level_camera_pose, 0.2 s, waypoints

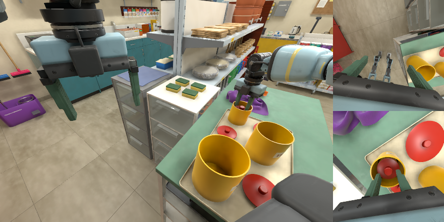R 371 370 529, 0 100 0, 57 0 -82, 42. L -120 149 214, 0 100 0, 92 0 39, 110. Base. Camera 476, 0 61 79, 100 0 0
R593592382500600500557500418042 L470537303500600500592500539110 B500500500

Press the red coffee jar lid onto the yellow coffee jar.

R590586379500600500557499418046
